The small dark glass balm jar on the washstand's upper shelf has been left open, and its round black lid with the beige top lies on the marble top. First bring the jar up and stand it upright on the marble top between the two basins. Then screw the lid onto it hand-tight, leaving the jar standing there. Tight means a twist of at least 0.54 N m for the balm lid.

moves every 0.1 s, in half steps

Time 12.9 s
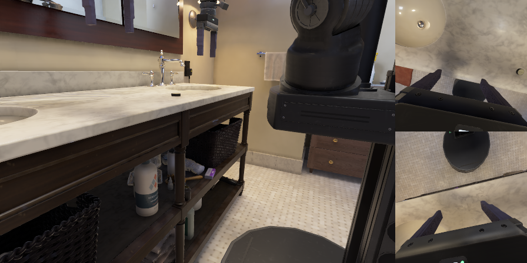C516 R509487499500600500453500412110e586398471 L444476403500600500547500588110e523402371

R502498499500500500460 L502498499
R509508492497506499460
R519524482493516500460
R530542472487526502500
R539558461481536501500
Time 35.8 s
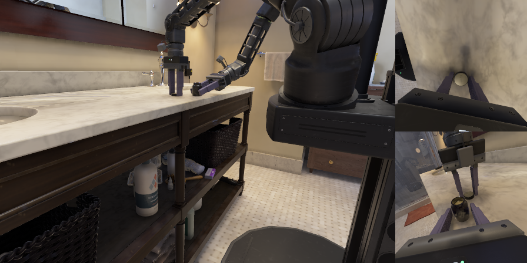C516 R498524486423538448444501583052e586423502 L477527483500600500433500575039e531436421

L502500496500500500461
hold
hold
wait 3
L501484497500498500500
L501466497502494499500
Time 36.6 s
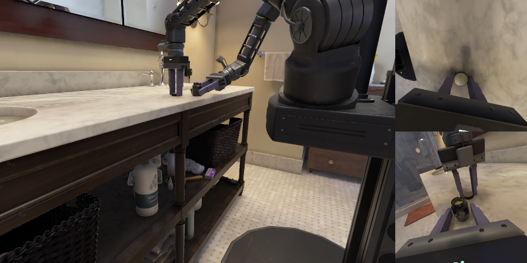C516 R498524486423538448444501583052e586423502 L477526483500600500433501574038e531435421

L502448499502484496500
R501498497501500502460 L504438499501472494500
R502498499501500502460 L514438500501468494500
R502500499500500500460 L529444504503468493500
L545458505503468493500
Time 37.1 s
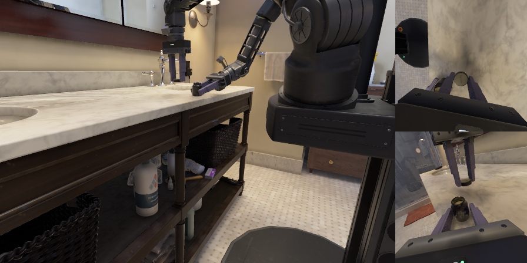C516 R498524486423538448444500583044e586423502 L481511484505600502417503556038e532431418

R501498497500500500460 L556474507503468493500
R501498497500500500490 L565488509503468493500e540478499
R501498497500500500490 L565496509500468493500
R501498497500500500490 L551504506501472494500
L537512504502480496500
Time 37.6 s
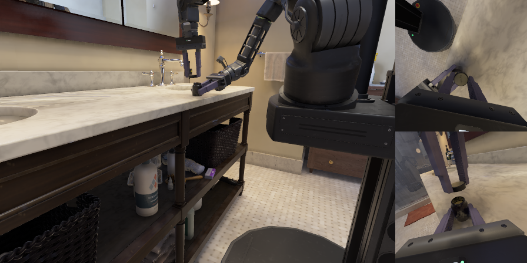C516 R498524486423538448444500583040e585423502 L496508486509599506405507530038e542425417

L520516501502490496500
L509516499501496497500
L503510498500498500500
hold
hold
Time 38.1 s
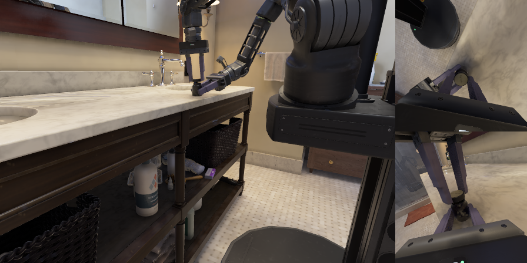C516 R498524486423538448444500583040e585423502 L499512487511599507403509524038e543424418

L501498497
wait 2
L501502497
L501506497
L501508497
L501508497
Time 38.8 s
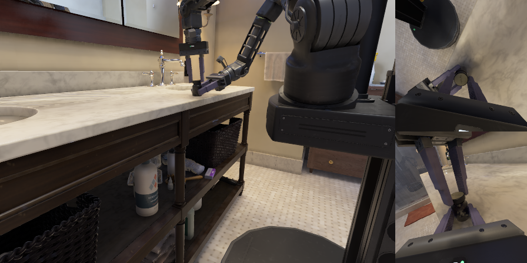C516 R498524486423538448444500583040e585423502 L499513487511599507403509524038e543425418

L502508499
L504506499
L506506501
L508504502
L509504503497500502500
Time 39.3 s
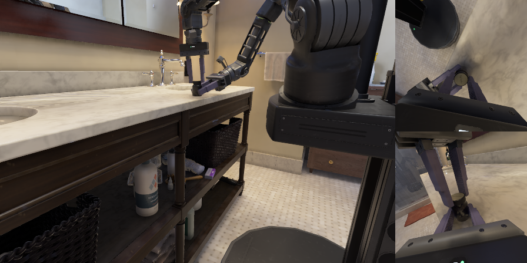C516 R498524486423537448444500583040e585424502 L500514487510599507403508524038e543425418

L507502500494500509500
L504498499494500512500
L502500499494500512500
L501502497494502509500
L499504496
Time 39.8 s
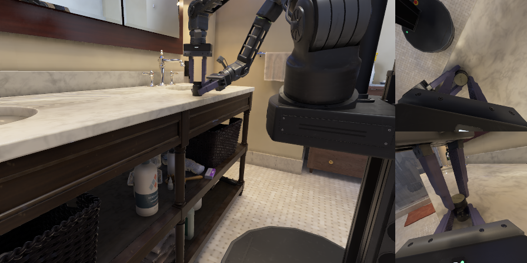C516 R498524486423537448444500583040e586423502 L500514487501600501403501525038e548426421

L499504496498500501500
hold
hold
L501504497498516501500
L501502497498546501500
L501502497501572502500
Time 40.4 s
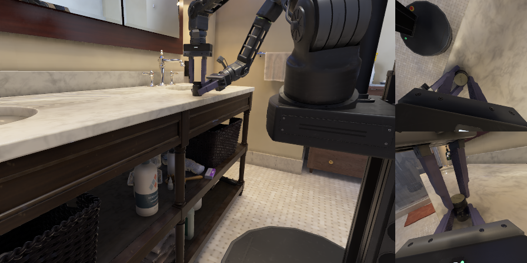C516 R498524486423537448444500583040e585424502 L500514487501600500408501539038e547426420

L501502497500590500500
L501502497500600500500
L501502497500602500500
L501502497500600500500
L501502497500602500500
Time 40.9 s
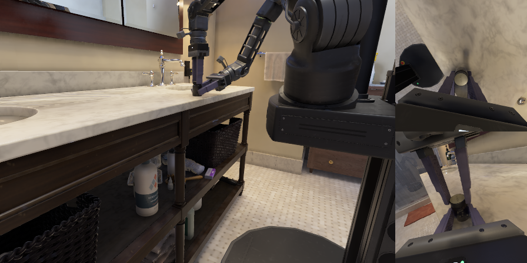C516 R498524486423538448444500583040e585423502 L500515488501600499474501596038e541425417

L501502497502602499500
L502502499502602499500
L503502498500602500500
L503502498500602500500
L502500496502602499500
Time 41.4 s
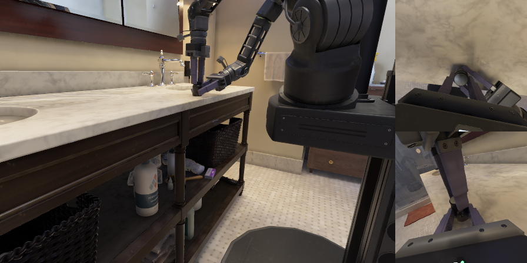C516 R498524486423538448444500583040e586423502 L500515488500600499564501577038e535424414

L502502496502602499500
L502502496500602500500
L503502498500600500500
L502502496499600498500
L502502496501602497500
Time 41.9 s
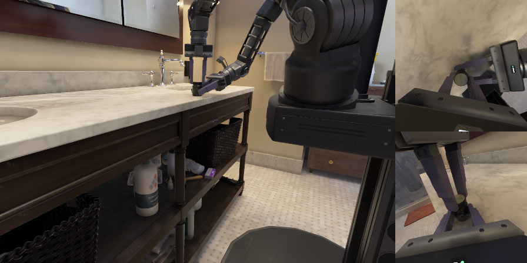C516 R498524486423538448444500583040e585423502 L500515488499600499600501493038e530425412

L502502496502602499500
L502502496500602500500
L502502496499602498500
L502502496499600498500
L502502496500600500500
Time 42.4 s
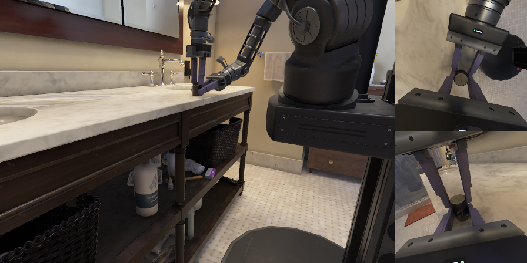C516 R498524486423538448444501583040e585423502 L500515488499600500552500415038e524426409

L501502494500598500500
L501502494499586498500
L501502494499572498500
L502502496500560500500
L502502496500550500500
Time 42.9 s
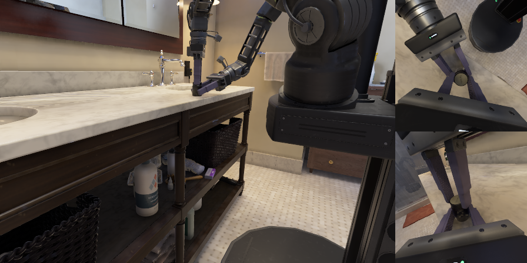C516 R498524486422538450446500584041e586423502 L500515488500600501483501401038e520427407

L501502494500534500500
L499502496500520500500
L499502496500514500500
L499504496498512501500
L499504496498512501500
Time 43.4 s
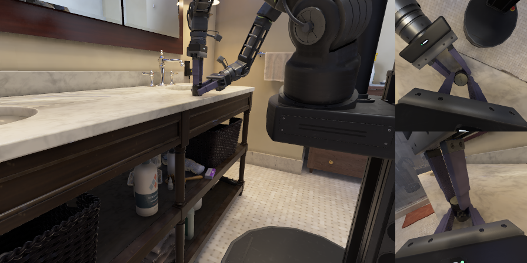C516 R498524486422538450446500584040e586423502 L500515488500600501469501405038e519428407

L499504496500512500500
hold
hold
L501498497500500500500
hold
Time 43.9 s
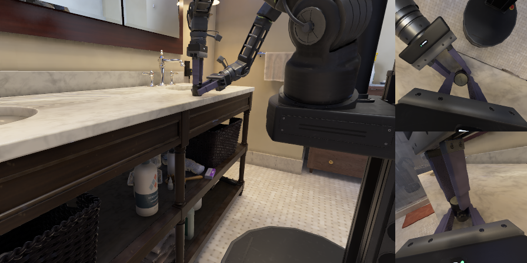C516 R498524486422538450446500584040e586423502 L500515488500600501468501405037e519428406

hold
hold
R502498496500496500520 L501498497500504500522
hold
hold
hold
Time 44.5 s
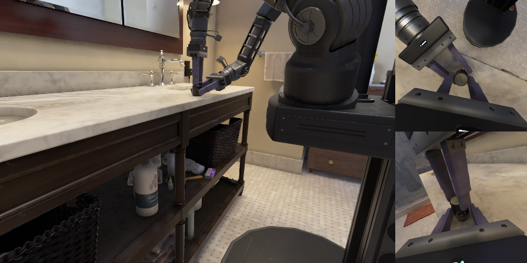C516 R498524486423538449445500583054e586423502 L500515488500600501468501405045e519428407

hold
hold
R503498501 L501496497
R513490505 L501482494500506500500
R527482515 L503464491
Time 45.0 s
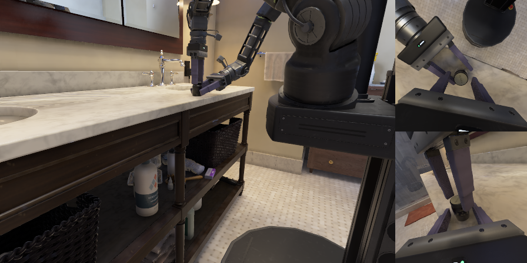C516 R499523487423538448444501583060e586423502 L500514487500600501465501406059e519428406

R543472524 L509442477
R555462530 L514426464
R561460536 L518422451
R558462535 L520428448
R549468529 L516440453
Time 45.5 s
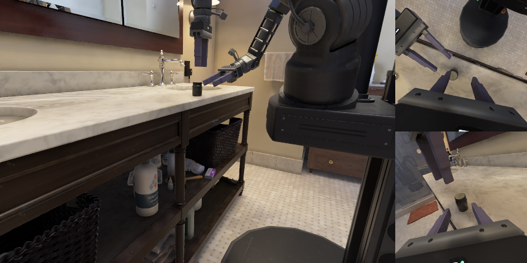C516 R513514496423538448444500583060e597417498 L503496478500600501465501406059e522417395

R538474520 L514454464
R521486510 L507474478
R507496503
L501500497
hold
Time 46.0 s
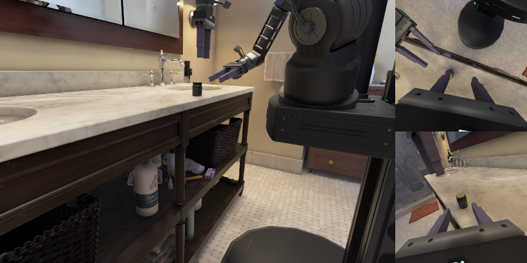C516 R518511499423538448444501583060e600415497 L505490473500600501465501406059e523414390

hold
hold
hold
hold
hold
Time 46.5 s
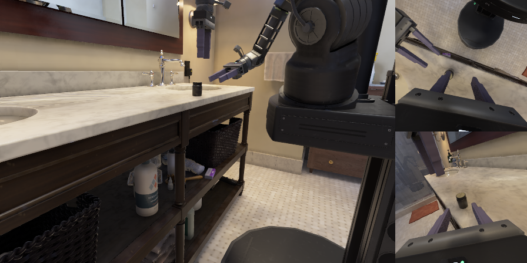C516 R518511499423538448444501583060e600415497 L505490473500600501465501406059e523414390

hold
hold
hold
hold
hold
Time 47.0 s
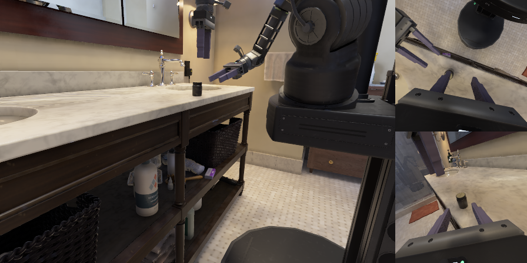C516 R518511499423538448444501583060e600415497 L505490473500600501465501406059e523414390

done
